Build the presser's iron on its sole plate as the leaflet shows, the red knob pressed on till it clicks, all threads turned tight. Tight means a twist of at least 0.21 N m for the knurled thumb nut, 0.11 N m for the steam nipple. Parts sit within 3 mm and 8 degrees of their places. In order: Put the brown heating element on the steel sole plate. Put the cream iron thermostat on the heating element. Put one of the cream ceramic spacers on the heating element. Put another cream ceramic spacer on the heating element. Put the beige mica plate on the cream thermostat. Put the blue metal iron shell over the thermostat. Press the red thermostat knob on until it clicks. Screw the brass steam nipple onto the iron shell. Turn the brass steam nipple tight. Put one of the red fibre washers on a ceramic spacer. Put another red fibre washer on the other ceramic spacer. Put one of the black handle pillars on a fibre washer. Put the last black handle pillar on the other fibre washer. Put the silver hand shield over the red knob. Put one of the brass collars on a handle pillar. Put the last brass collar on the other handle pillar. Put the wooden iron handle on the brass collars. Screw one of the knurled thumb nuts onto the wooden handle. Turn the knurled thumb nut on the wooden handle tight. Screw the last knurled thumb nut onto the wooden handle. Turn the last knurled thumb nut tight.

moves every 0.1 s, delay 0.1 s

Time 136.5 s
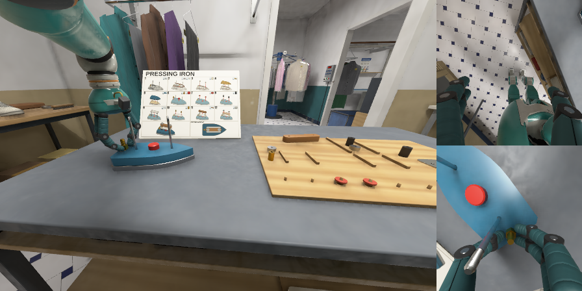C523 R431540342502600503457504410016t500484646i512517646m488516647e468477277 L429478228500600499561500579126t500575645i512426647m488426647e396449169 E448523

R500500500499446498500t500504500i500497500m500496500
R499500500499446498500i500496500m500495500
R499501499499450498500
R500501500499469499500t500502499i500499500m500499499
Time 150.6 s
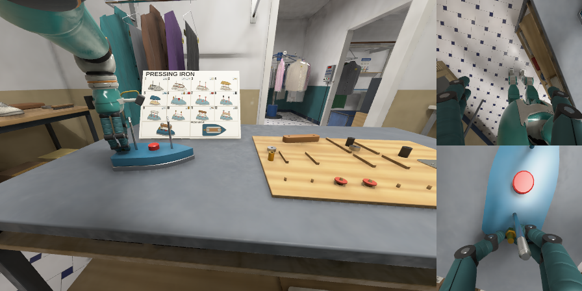C523 R430540342502600504551502414012t500485646i512515648m488514647e468477277 L429478228500600500561500579126t500575645i512426647m488426647e396449169 E448523

R500501500500492500500t500505497i500494497m500496498
R501501500501521501500
R501500500501543501500t500503499i500497499m500498499
R501500501501552501500t500504499i500497499m500497499
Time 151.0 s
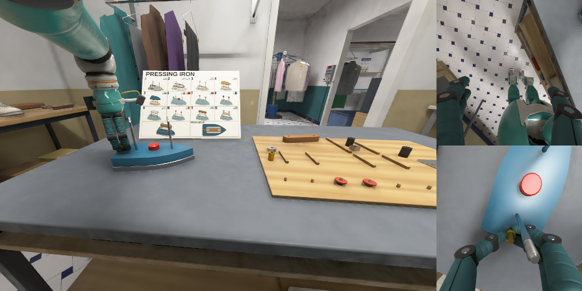C523 R430541342502600504530503405010t500486645i512514646m488512646e468477277 L429478228500600499561500579126t500575645i512426647m488426647e396450169 E448523

R501500500501554502500t500506498i500496499m500496499
R501500500501554502500t500507497i500495498m500495498
R500500499501554502500t500508497i500494498m500494498
R501500499501554502500
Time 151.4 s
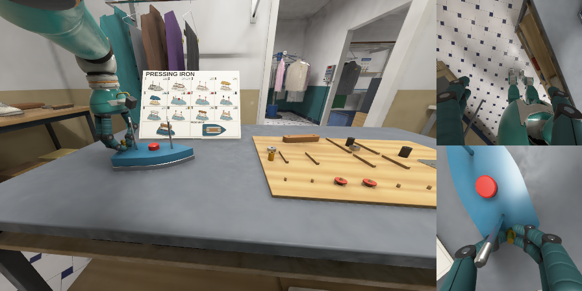C523 R431541342502600503461504408009t500487645i512513646m488512646e468477277 L429478228500600499561500579126t500575645i512426647m488426647e396450169 E448523

R500500499501550502500t500506497m500495498
R500499499501531501500t500502499i500499499m500499499
R500499499500508500500t500499500i500501500m500501500
R499499500500480499500t500498500i500503500m500503500
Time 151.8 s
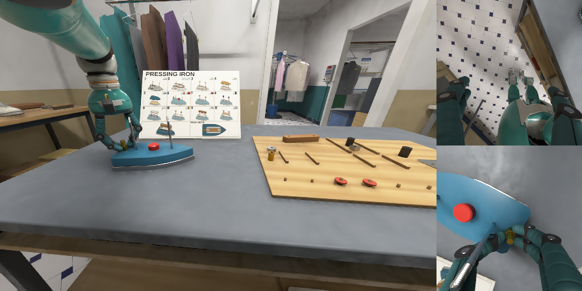C523 R431541342502600503418504443011t500485645i512514646m488512646e468477276 L429478228500600499561500579126t500575645i512426647m488426647e396450169 E448523

R499499500499457498500t500497500i500504500m500504500
R499500500499447498500
R499500501499446498500e499497501
R499500501499446498500
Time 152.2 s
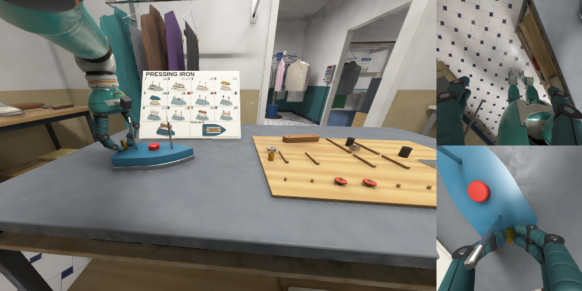C523 R430541342502600504466504406017t500482645i512517646m488516646e468478277 L429478228500600500561500579126t500575645i512426647m488426647e396450169 E448523

R499499500498446498500t500499500m500502500
R500499500498446498500i500501500
R500500500499450499500m500502501
R500501500499469499500t500499501
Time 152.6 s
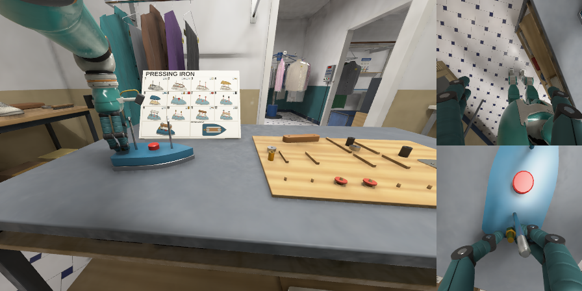C523 R430540342503600503543502410019t500482645i512518646m488517646e468477277 L429478228500600499561500579126t500575645i512426647m488426647e396449169 E448523

R499500500500489500500
R500500500500498500500
hold
Rt500505500i500497501m500495500
Rt500506500i500496501
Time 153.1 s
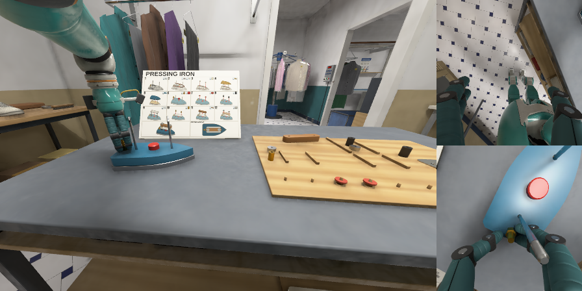C523 R430540342502600503560501420020t500481646i512518646m488519647e468477277 L429478228500600499561500579126t500575645i512426647m488426647e396449169 E448523

R500501500m500495500
R500501500500501500500t500503499i500498499m500498499
R500502499500505500500t500505498i500496499m500496499
R500501500501523501500t500506497i500496498m500496498
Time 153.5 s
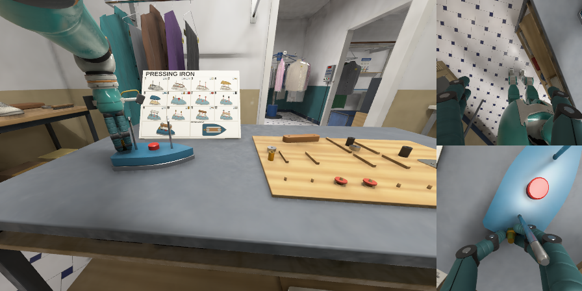C523 R430540342502600503558501419011t500486646i512515647m488514647e468477277 L429478228500600499561500579126t500575645i512426647m488426647e396449169 E448523

R500501500501542502500m500496499
R501500500501552502500t500506498
R501500499501554502500t500507498i500496499m500495499
R501500499501554502500t500508497i500495499m500495498
